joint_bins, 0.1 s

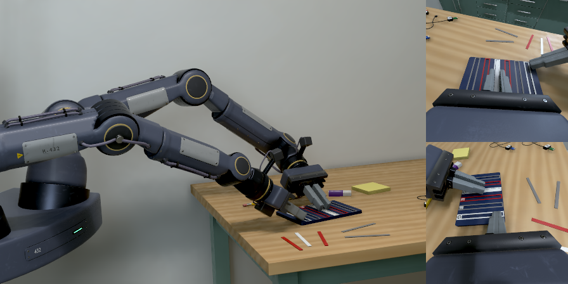R joints -44 100 5 32 136 -13 25, 572 408 23, 51 61 -61, 76 -65 0, 0. L joints 45 65 -8 47 59 68 59, 602 509 23, 65 -55 -52, -65 -76 0, 11. Torso joints 516. Camera 1055 -1162 500, -40 90 -18, 92 40 -5

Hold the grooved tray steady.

128 128 128 128 128 128 128 2 128 128 128 127 128 128 128 18 128
